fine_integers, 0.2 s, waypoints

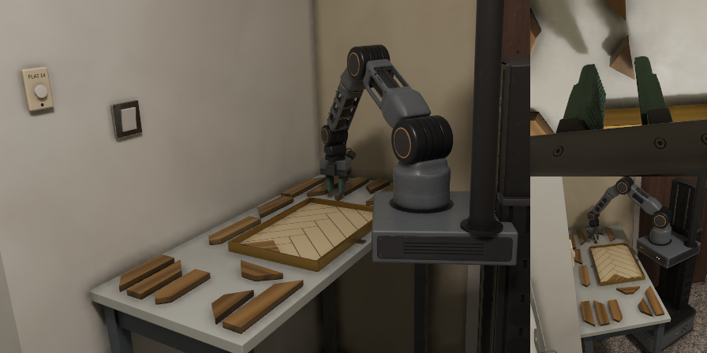R 314 -423 43, 0 0 -100, -95 31 0, 30. Base. Camera 145 1382 602, 22 -94 -27, -98 -21 -7
31446,-42340,4349,18423,-25441,2,3021,0,0,0

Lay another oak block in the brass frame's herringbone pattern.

31384,-42308,4098,18447,-25434,19,3021,0,0,1
